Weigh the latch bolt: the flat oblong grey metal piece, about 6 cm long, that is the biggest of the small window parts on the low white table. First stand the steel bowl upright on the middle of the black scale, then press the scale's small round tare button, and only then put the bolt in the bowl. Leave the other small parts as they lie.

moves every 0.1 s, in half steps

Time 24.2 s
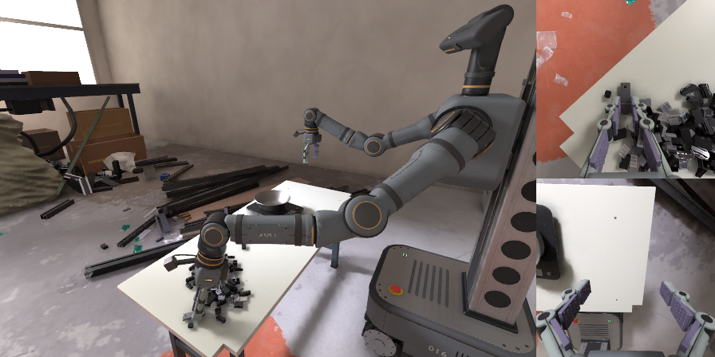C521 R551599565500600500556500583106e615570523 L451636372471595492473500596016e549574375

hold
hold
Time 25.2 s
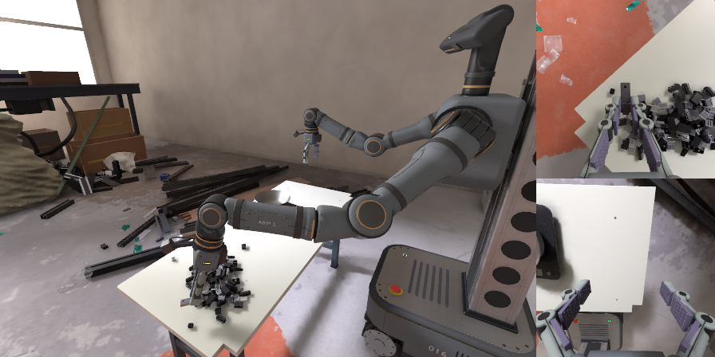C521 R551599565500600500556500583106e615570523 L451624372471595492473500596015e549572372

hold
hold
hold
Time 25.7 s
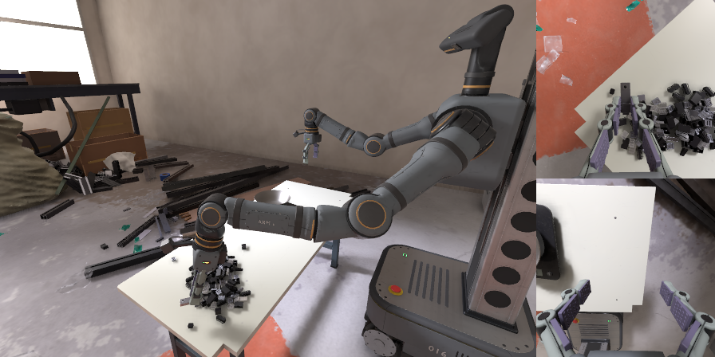C521 R551599565500600500556500583106e615570523 L451624373470595492474500596015e550572371

L534488585500526500500
L540486602500532500500
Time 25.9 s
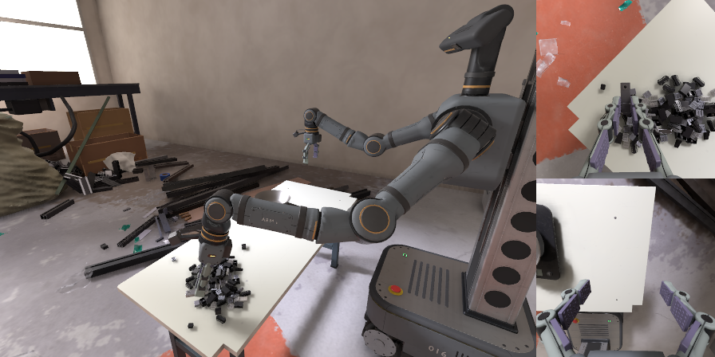C521 R551599565500600500556500583106e615570523 L454623380469595494481500598015e552575370

L543486616500534498500
L546486621500536498500
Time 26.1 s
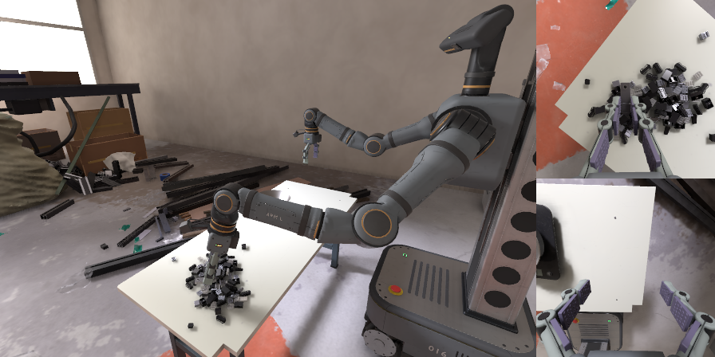C521 R551599565500600500556500583106e615570523 L458622390469595497491500600015e554578371

L547484625502538500500
L547484625502540500500
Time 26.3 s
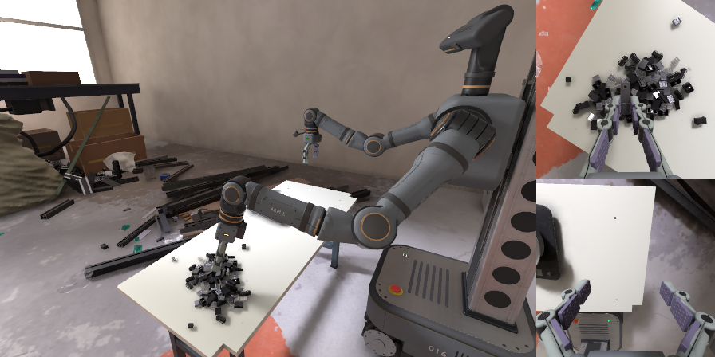C521 R551599565500600500556500583106e615570523 L462621400469595500502501600015e555581374

L547484625502538500500
L547486625502538498500
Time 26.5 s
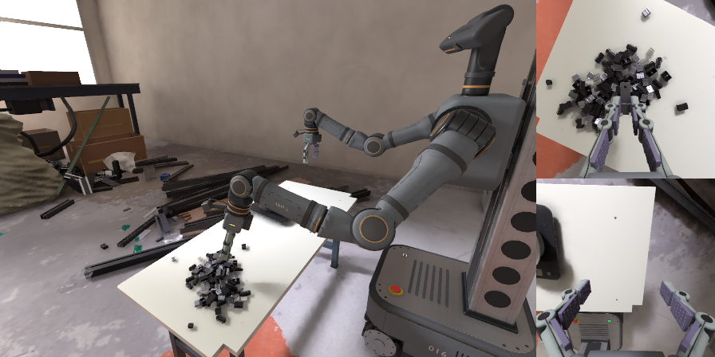C521 R551599565500600500556500583106e615570523 L466620411469595504514500599015e556584378

L547484625500538500500
L547484625500538500500
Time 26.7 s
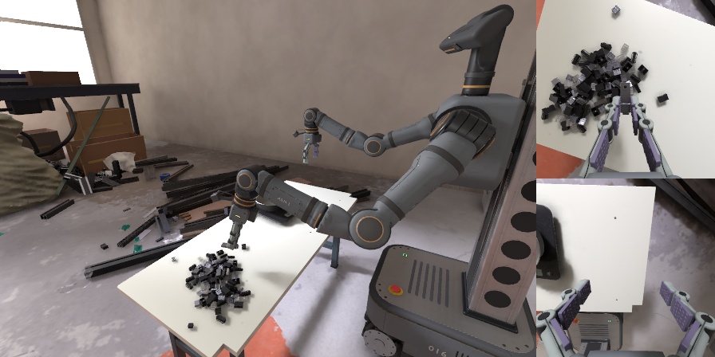C521 R551599565500600500556500583106e615570523 L470619423470595508525500597015e557587384

L547484623500538500500
L547484623502538500500
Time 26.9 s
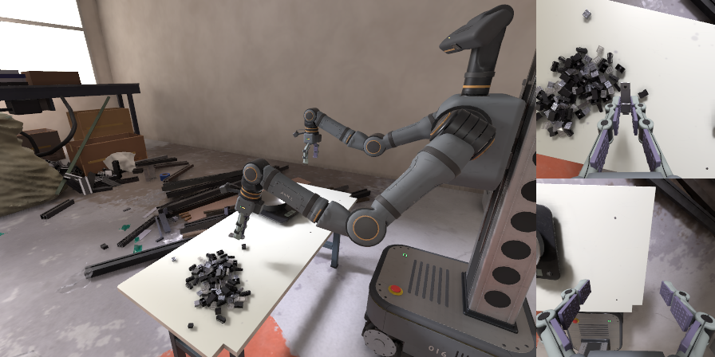C521 R551599565500600500556500583106e615570523 L474618434471595511536501593015e558589391

L547484623502538500500
L547484623502538500500
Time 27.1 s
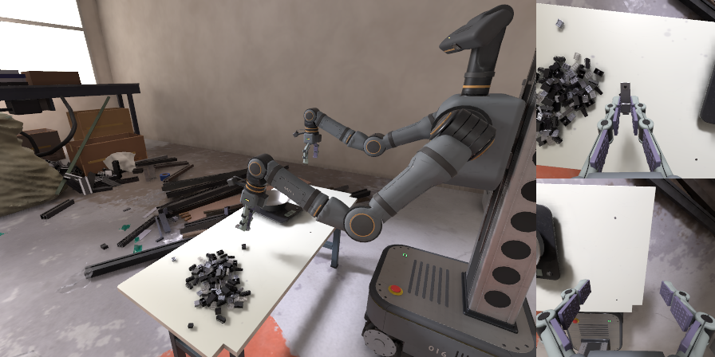C521 R551599565500600500556500583106e615570523 L478616445473595514547500588015e559590399

L547484623500538500500
L547486623500538500500
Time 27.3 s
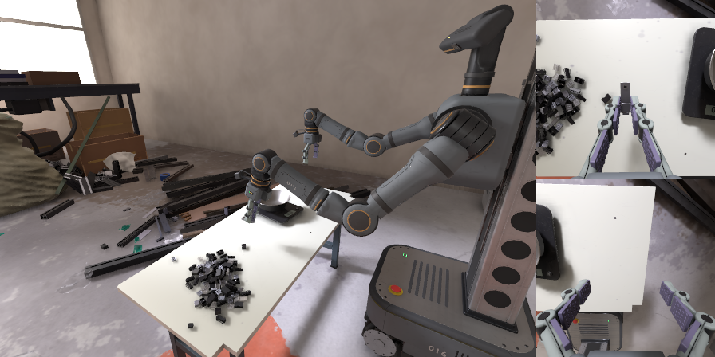C521 R551599565500600500556500583106e615570523 L482615456475595517557500582015e561591407

L547486623502536500500
L548486621502536500500
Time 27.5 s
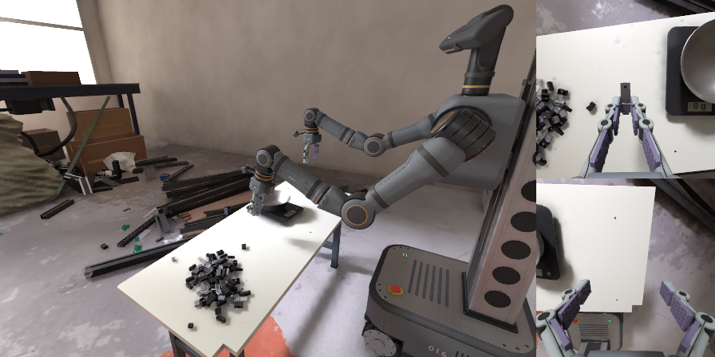C521 R551599565500600500556500583106e615570523 L486614467477595520566500575015e563590415

L548488621502534500500
L549490623500534502500
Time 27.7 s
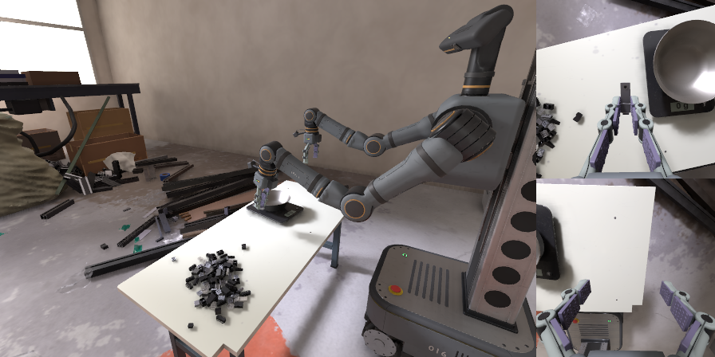C521 R551599565500600500556500583106e615570523 L490613477480595523574500567015e565588423

L547494623500532502500
L546496621500530502500
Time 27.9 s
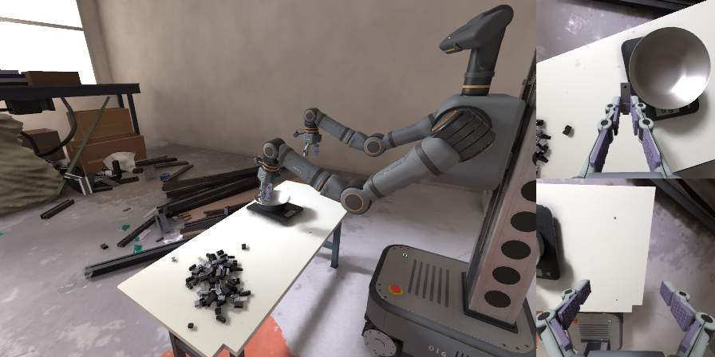C521 R551599565500600500556500583106e615570523 L494613489482595525580500559015e567586430

L545504617502528500500
L544518609502526500500
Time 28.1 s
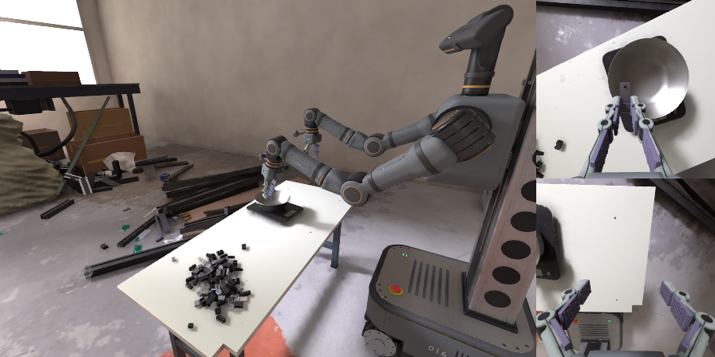C521 R551599565500600500556500583106e615570523 L498613499484595526585500552015e568582437

L531546579502520500500
L520570545
